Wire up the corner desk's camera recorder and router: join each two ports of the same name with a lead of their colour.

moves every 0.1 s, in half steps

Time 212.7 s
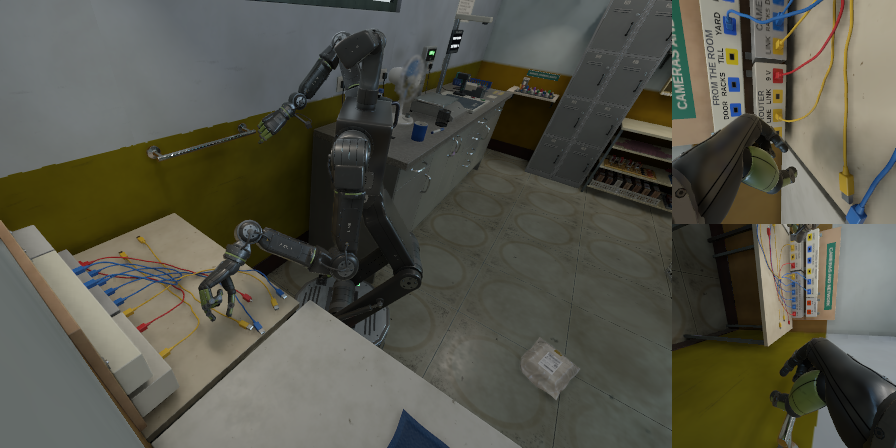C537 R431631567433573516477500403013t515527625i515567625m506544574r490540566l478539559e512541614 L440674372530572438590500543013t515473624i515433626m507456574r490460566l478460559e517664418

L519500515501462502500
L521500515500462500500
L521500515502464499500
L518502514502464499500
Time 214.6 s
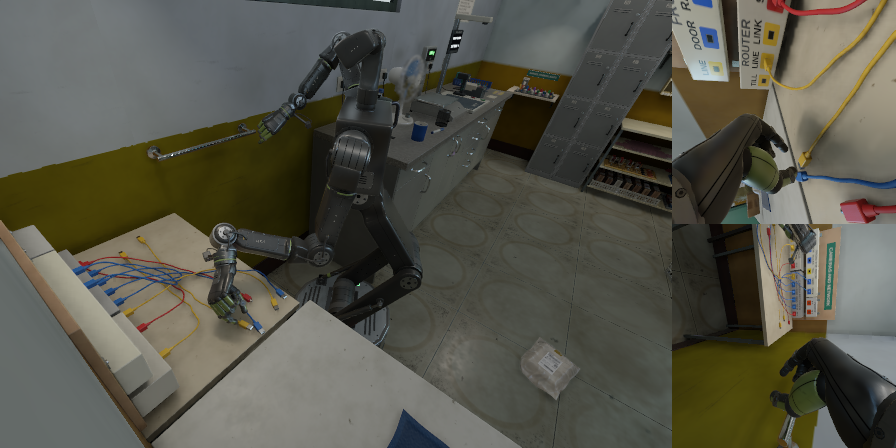C537 R431631567434573516477500403013t515527625i515567625m506544574r490540566l478539559e512541614 L448683379562573471543500590013t515473624i515433626m507456574r490460566l478460559e500665432

hold
hold
L509514495
L516530491500502500500
L512532492500504500500
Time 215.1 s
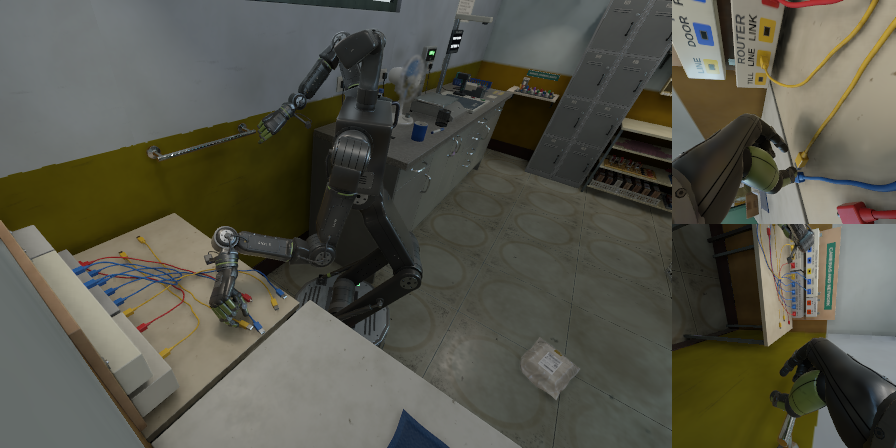C537 R431631567434573516477500403013t515527625i515567625m506544574r490540566l478539559e512541614 L450686378561573470543500590013t515473624i515433626m507456574r490460566l478460559e502666432

L505526496
L504522499
L502518499
hold
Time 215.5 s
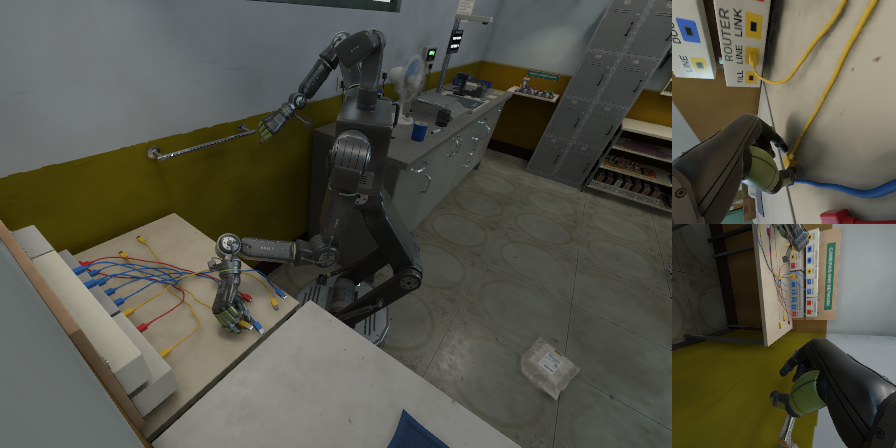C537 R431631567433573516477500403013t515527625i515567625m506544574r490540566l478539559e512541614 L451691377561573469544500590013t514473624i515433626m507456574r490460566l478460559e504666432

hold
L502504499t502500500
hold
Lt502495500i501506500
L501502502
L501498504502498499500i501507500
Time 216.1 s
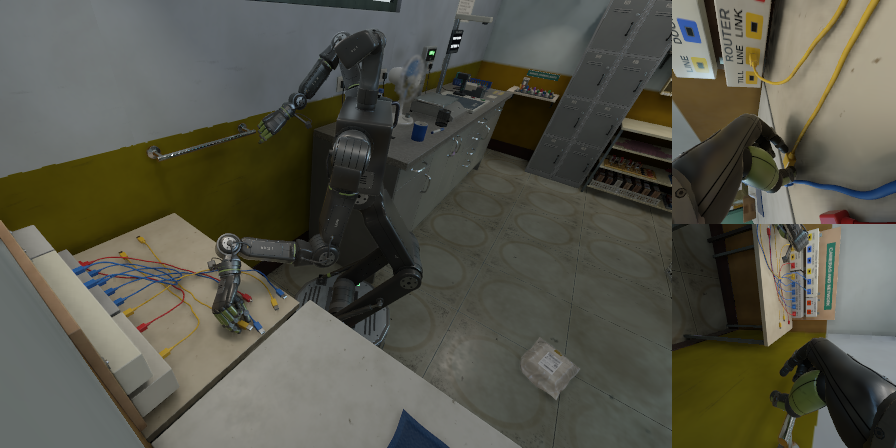C537 R431631568433573516477500403013t515527625i515567625m506544574r490540566l478539559e512541614 L450691377561573469544501590010t514470624i515435626m507456574r490460566l478460559e504666433

Lt501495500i501508499
Lt501496500i501507499
Lt501500500i500503499
L502496499t502488496i503514495m500500498r500500499l501500499
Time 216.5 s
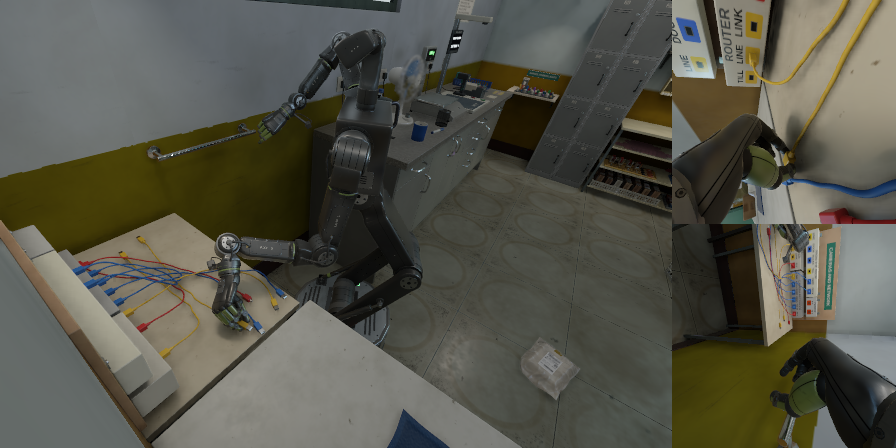C537 R431631567434573516477500403013t515527625i515567625m506544574r490540566l478539559e512541614 L450691377561573470544500590005t515467625i515440626m507456574r490460566l478460559e504666433

L502482501500504500500t503475490i505526489m500500497r500500497l501500498
L502464499500508500500t503473489i505526488m500500497l501500497
L502460501500518500500t502483494i503517493m500500497r500500497
L503462503498530501500t502485495i503515495m500500497r500500497l500500498
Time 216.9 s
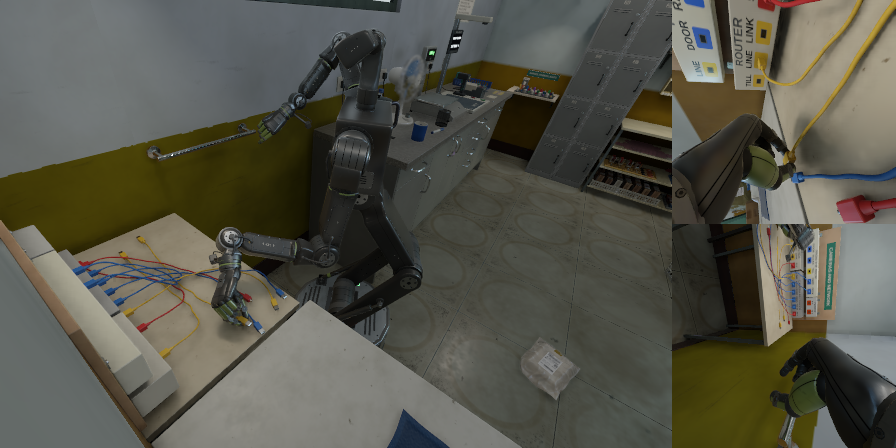C537 R431631567434573516477500403013t515527625i515567625m506544574r490540566l478539559e512541614 L450685378559573466550500587003t515466624i516442625m507456571r490460563l479460556e505666432

L505464503498536501500m500500497r500500497l500500498
L505464503500536500500m500500497r500500497l500500498
L502464501500538500500
L502468499500538500500m500500497r500499497l500499498
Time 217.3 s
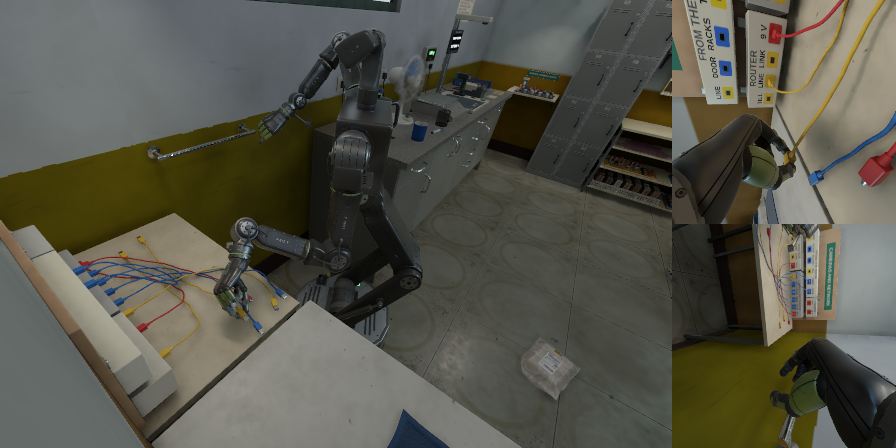C537 R431631567433573516477500403013t515527625i515567625m506544574r490540566l478539559e512541614 L450677378547573451572500569003t515466624i517441626m507456567r490460560l479460554e515667428

L500476494500536500500
L497484488500536500500i501516494m500500497l500499498e544488463
L493492483500536500500
L490498478500538500500m500499498r500499499l500499499
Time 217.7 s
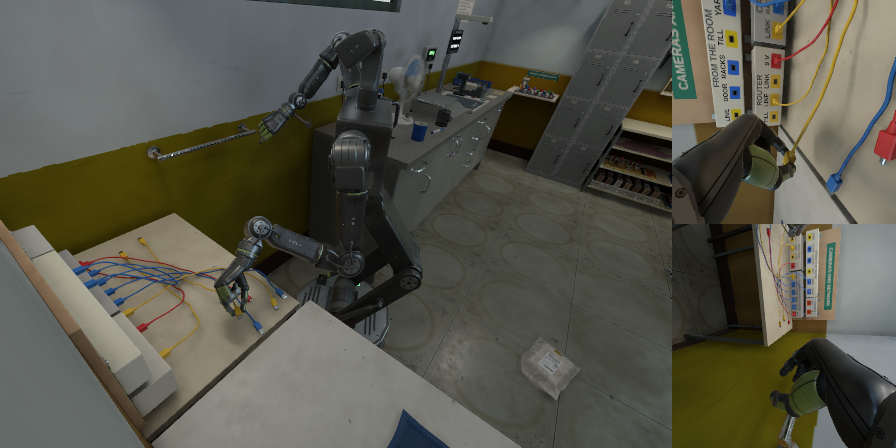C537 R431631567433573516477500403013t515527625i515567625m506544574r490540566l478539559e512541614 L449674375532573440588500547003t515466624i516441626m507456564r490459557l478459552e524664421

L489502476500538500500
L489502476500538500500t502483494i503517493r499499499
L489502476500538500500t503480492i504521491r499499499
L487502475500536500500t503477490i504524489
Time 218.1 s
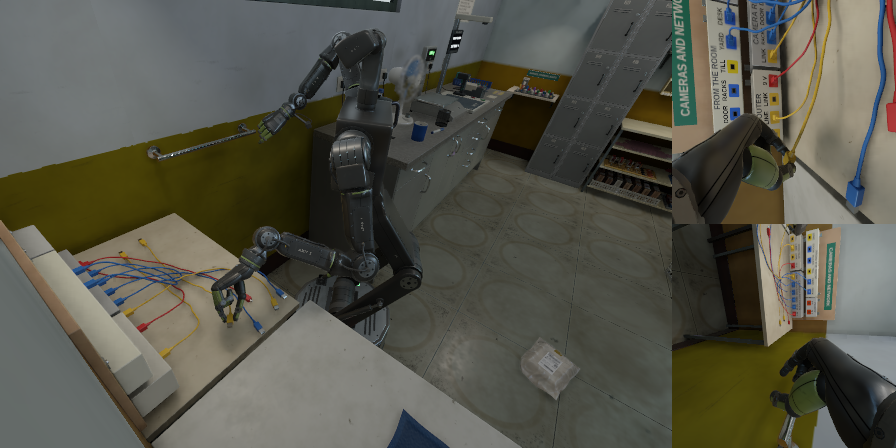C537 R431631567433573516477500403013t515527625i515567625m506544574r490540566l478539559e512541614 L446674369513573433598500519003t515466624i516442626m507455563r490458556l478458551e534659412

L487502475500536500500t504473488i505527487r500499499
L489502476500538500500t503475490i502525488m500500499r500499499l500500499
L489504476501538502500t504475489i503527486
L487504477501538502500t505471487i505530485r500499500
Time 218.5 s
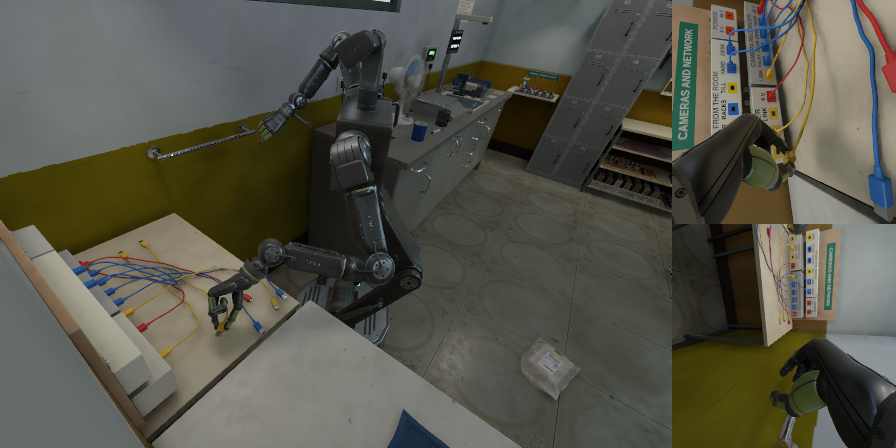C537 R431631567433573516477500403013t515527625i515567625m506544574r490540566l478539559e512541614 L442675364494573432600500491003t515466624i517442626m507455562r490457555l478458551e542651401

L487504475500538500500t504474489i504526487
L487504475500538500500t504475490i505525489
L487504477500538500500t503480493i504520492
L487506475500538500500t503484494i503516493
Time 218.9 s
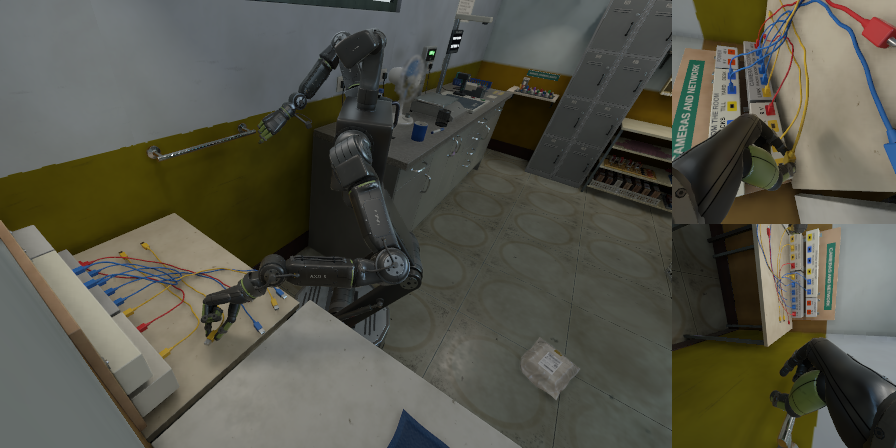C537 R431631567433573516477500403013t515527625i515567625m506544574r490540566l478539559e512541614 L439676358475573436593500463003t515466624i517442626m507455562r490457556l478458550e546636388

L481512470502536499500t502486495i501515494
L474516466502532499500i499516493e455380421
L478514473502522499500i502516494
L483510484502512501500e457434466
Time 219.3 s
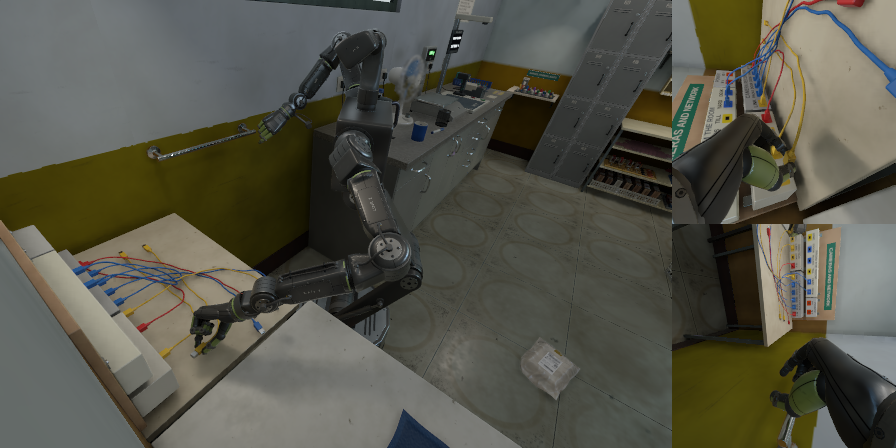C537 R431631567433573516477500403013t515527625i515567625m506544574r490540566l478539559e512541614 L434680350462573444582500443003t516466624i516441625m507455562r490457556l478458550e539612372

L488508493502510501500e461450478
L491504490501506502500e462456482
L496502493498502501500
hold
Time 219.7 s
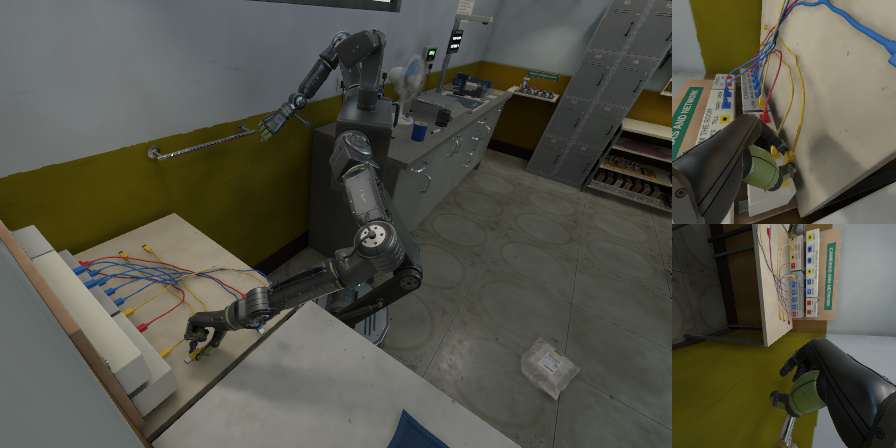C537 R431631567433573516477500403013t515527625i515567625m506544574r490540566l478539559e512541614 L432681348459573445580500440003t516466624i516441625m507455562r490457556l478458550e532604368

hold
hold
hold
L492490488499502498500e509536510
L483486476501504498500e509560516
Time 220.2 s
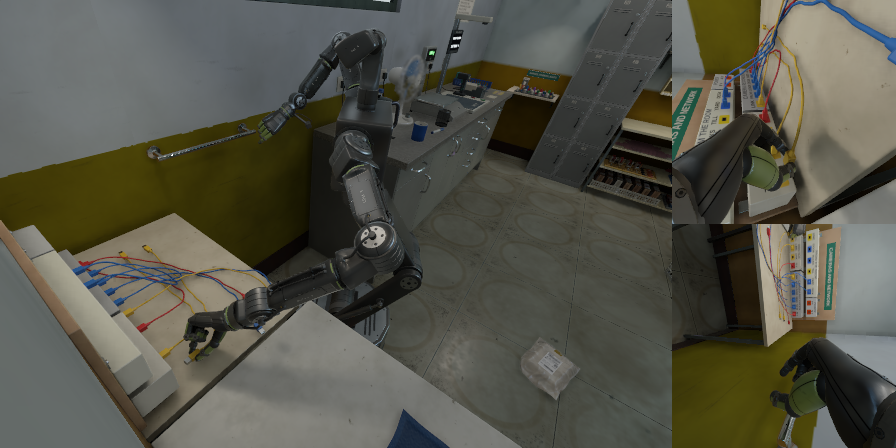C537 R431630567433573516477500403013t515527625i515567625m506544574r490540566l478539559e512541614 L431681346459573445579499439003t516466624i516441625m507455562r490457556l478458550e532607369

L479488477501504498500e496554514
L481490478e488538510
L489492482500502500500e489522505
L493496490e492510502
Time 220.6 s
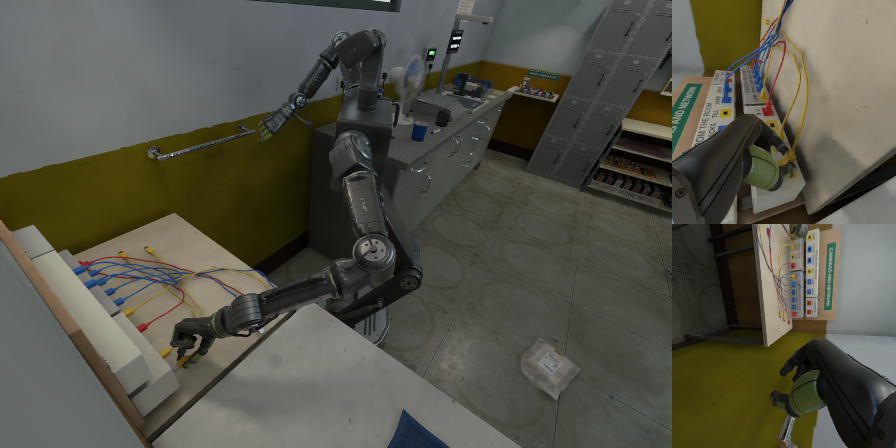C537 R431630567433573516477500403013t515527625i515567625m506544574r490540566l478539559e512541614 L427679342459574447578499437003t516466624i516441625m507455562r490457556l478458550e531615371

L495498495500500500500e492504500
L496496495
L496496493
L496496493
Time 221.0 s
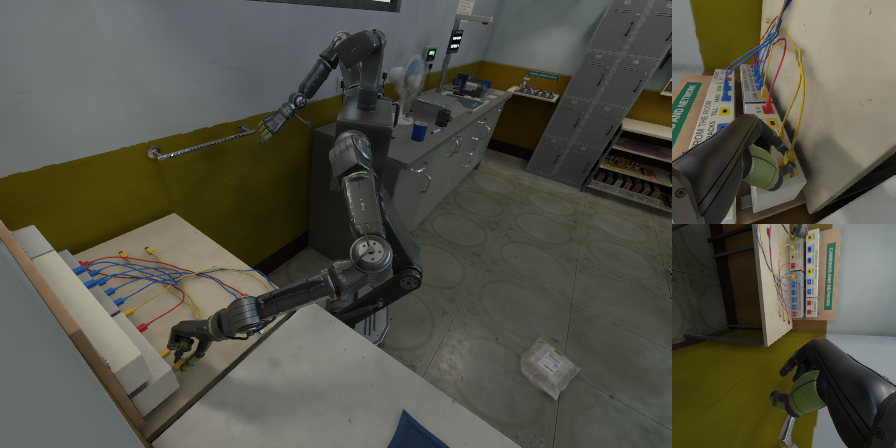C537 R431631567433573516477500403013t515527625i515567625m506544574r490540566l478539559e512541614 L426680340459574448578499437003t516466624i516441625m507455562r490457556l478458550e529616372

Lt501482494i503519492
Lt501479492i504523490
Lt501476490i505526488
Lt502473488i506528486
Lt503468485i507532483
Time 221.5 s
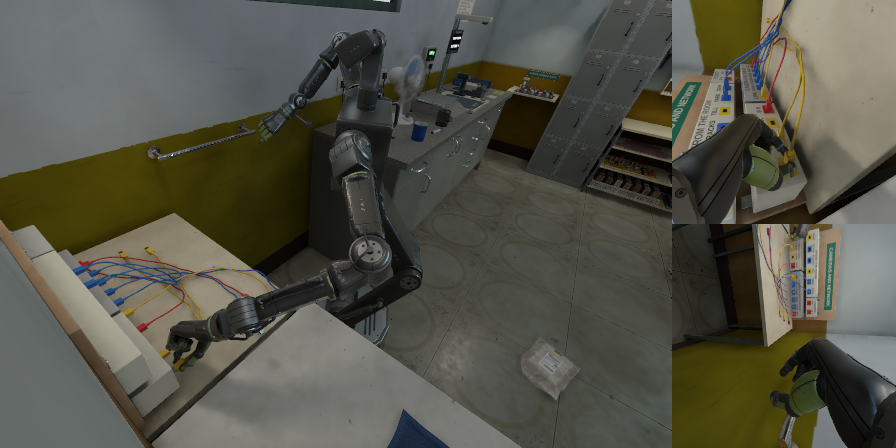C537 R431631567433573516477500403013t515527625i515567625m506544574r490540566l478539559e512541614 L426679340459575448578499437003t517465623i516442625m507455562r490457556l478458550e529617372

L501500498495500504500t502469485
L501504498491500507500
L498502494493500506500i507533482
L497498490
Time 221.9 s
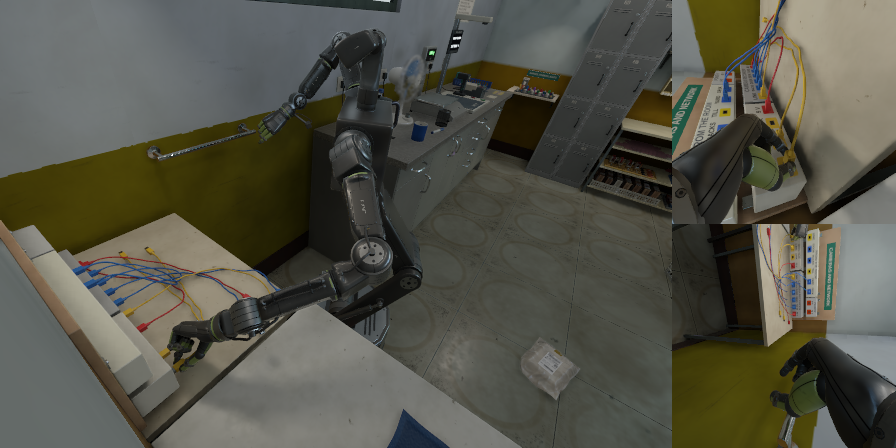C537 R431631567433573516477500403013t515527625i515567625m506544574r490540566l478539559e512541614 L426680340456571445577499437002t516465623i516441625m507455562r490457556l478458550e530619373

L496498487498500501500
L496498487
hold
hold
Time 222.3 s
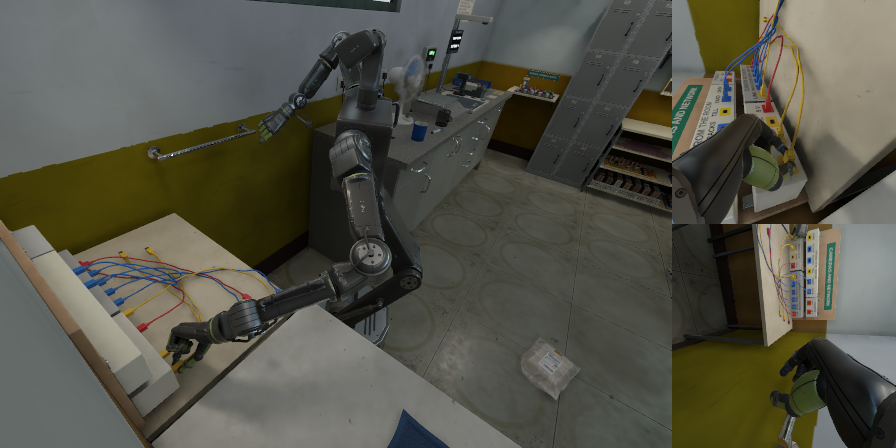C537 R431631567433573516477500403013t515527625i515567625m506544574r490540566l478539559e512541614 L425680339456571446577499436002t516465623i516441625m507455562r490457556l478458550e529619373

L497500490496500501500
L497502488492500500500
L495500483488508495500t502469485i507534481
L494500479487514489500
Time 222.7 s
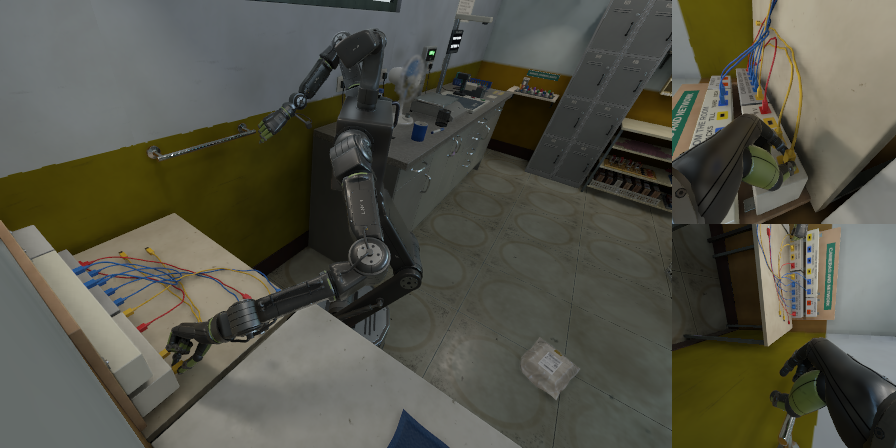C537 R432631568433573516477500403013t515527625i515567625m506544574r490540566l478539559e512541614 L425680339455570444573493432002t517464623i516441625m507455562r490457556l478458550e529619373

L493500475486516487500
L492500473486514487500t502469484
L492500471489512491500
L491500469490508493500
